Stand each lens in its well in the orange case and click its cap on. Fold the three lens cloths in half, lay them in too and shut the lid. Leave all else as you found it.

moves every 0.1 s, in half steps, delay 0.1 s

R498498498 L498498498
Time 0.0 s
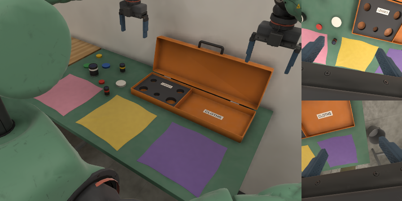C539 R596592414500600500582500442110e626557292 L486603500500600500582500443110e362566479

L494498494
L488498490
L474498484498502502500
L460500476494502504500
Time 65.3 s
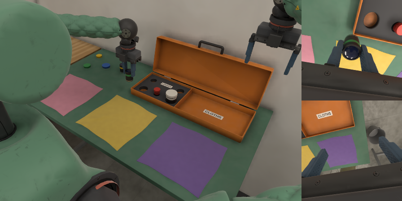C539 R596593414500600500582500442110e626558293 L482647486500600500582500442035e356585480

L600496495
L602496495e612496519
L600498495
L600496495
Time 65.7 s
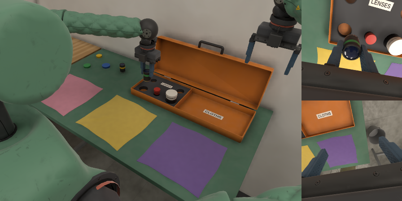C539 R596593414500600500582500442110e626558292 L503647486500600500582500442035e377584485

L600498493
L602496495e616502501
L598496495
L592506495
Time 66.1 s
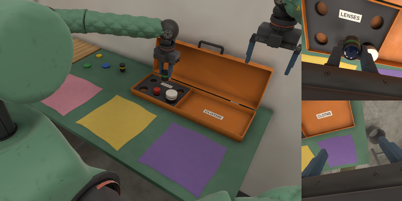C539 R596593414500600500582500442110e626558292 L525647485499600500582500442035e398584486

L584526495
L556544498
L522554500e536534498
L500546500e516530500
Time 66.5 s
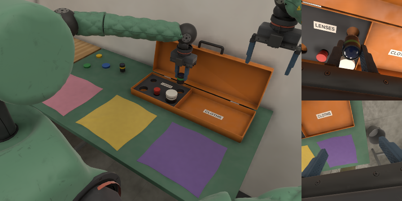C539 R597593414500600500582500442110e626558292 L542652484499600500582500442035e415587485

L496530500e514520498
L496516498
hold
hold
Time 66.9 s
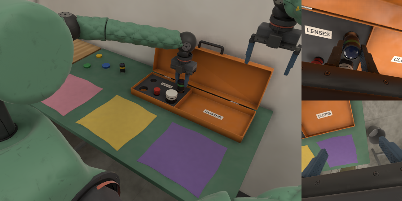C539 R596593414500600500582500442110e626559292 L542660484500600500582500442035e416590485

hold
hold
hold
hold
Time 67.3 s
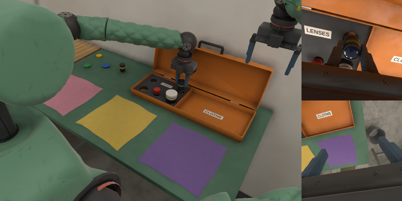C539 R596593414500600500582500442110e626558292 L542660484500600500582500442035e416590486

L494498502
hold
hold
hold
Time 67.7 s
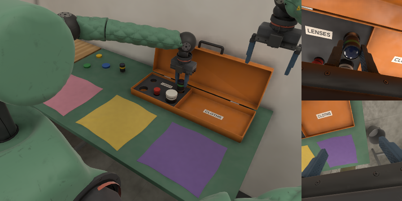C539 R597593414500600500582500442110e626558292 L542660485500600500582500442035e415590486

L498498500
L498502500
L498506500
L498508500
L498506500
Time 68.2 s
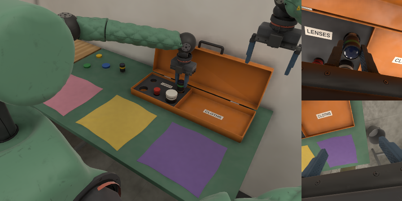C539 R596593414500600500582500442110e626558292 L542661485500600500582500442035e416590486

L498506498
L498504498
L498506498
L498504500
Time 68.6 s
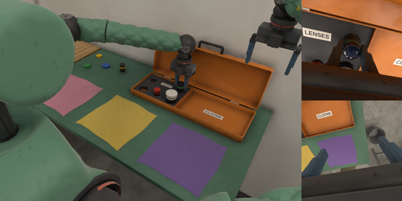C539 R596593414500600500582500442110e626558292 L542663485500600500582500442035e416591486

L498506500
L498506500
L498506500
L496506500
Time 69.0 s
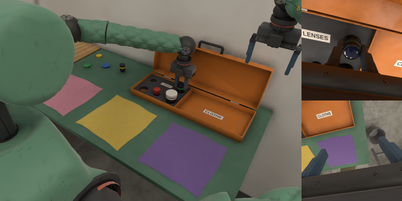C539 R596593414500600500582500442110e626558292 L542665485500600500582500442035e416593486

L496504498
L496504498
L498502500
hold
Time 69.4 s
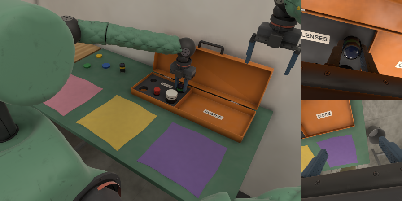C539 R596593414500600500582500442110e626558292 L542667485500600500582500442035e416593486

L498500500
hold
hold
L498496500
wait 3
L496498498500500500519
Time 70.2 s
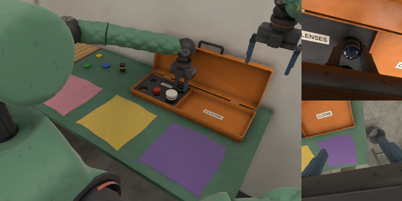C539 R596593414500600500582500442110e626559292 L542667485500600500582500442035e416594486

hold
hold
L498498500
hold
hold
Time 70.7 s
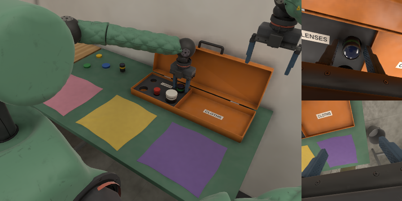C539 R596593414500600500582500442110e626558292 L542667485500600500582500442054e416594486

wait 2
L498490498
L498480500
L498462500
L494446500
